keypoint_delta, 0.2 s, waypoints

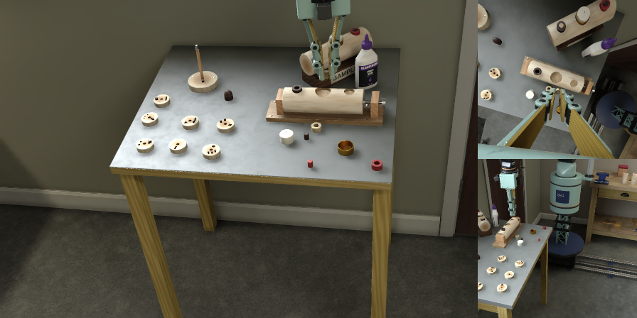R 107 939 1399, 1 100 -1, 100 -1 -2, 11. Camera 1109, -8 65 76, 99 12 0

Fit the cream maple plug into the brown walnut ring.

R461511523508499500486500503
